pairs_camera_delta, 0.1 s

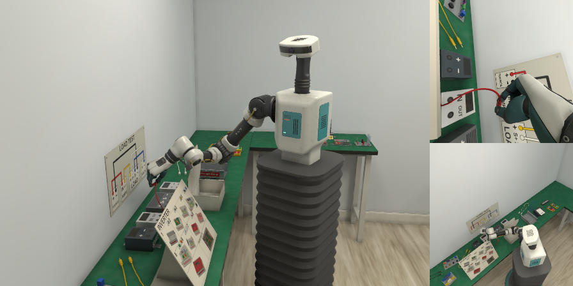R -273 182 1763, -31 75 59, -81 12 -58, 0, tips 14 37 124, 16 58 126, 7 45 63, -10 43 56, -22 42 51. Base. Camera 920, -1 -96 -30

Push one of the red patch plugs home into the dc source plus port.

position x=-21 y=+34 z=-45 rotation rx=-5.6 ry=-0.3 rz=-14.0 thumb thumb_x=+3 thumb_y=+18 thumb_z=-7 index index_x=+3 index_y=-17 index_z=-6 middle middle_x=+0 middle_y=+0 middle_z=+0 ring ring_x=+0 ring_y=-1 ring_z=+0 little little_x=+1 little_y=+0 little_z=+0 | base forward=+0 left=+0 turn_left=+0.0
